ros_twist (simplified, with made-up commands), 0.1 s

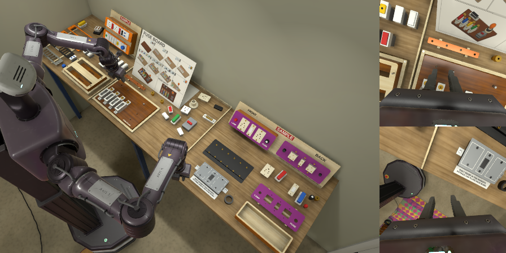R 423 -337 133, 0 0 -100, 71 -71 0, 37. L 481 388 94, 20 11 -97, 44 -90 -1, 26. Base. Camera 215 -730 1270, 30 44 -85, 83 -56 0

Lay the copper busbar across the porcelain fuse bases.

right_twist: {linear: {x: 0.000, y: 0.000, z: 0.000}, angular: {x: 0.00, y: 0.00, z: 0.00}}
right_gripper: {position: 0.037}
left_twist: {linear: {x: 0.098, y: 0.003, z: 0.003}, angular: {x: 0.27, y: -0.35, z: 1.55}}
left_gripper: {position: 0.026}
cmd_vel: {linear: {x: 0.000, y: 0.000}, angular: {z: 0.00}}
